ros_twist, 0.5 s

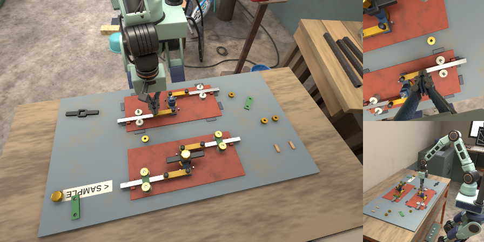R 471 -37 73, 0 0 -100, 1 -100 0, 0. Base. Camera 863 -27 615, -51 12 -85, 20 98 2

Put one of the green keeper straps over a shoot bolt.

twist: {linear: {x: 0.151, y: -0.155, z: 0.076}, angular: {x: 0.01, y: -0.21, z: 0.06}}
gripper: {position: 0.025}
cmd_vel: {linear: {x: 0.000, y: 0.000}, angular: {z: 0.000}}
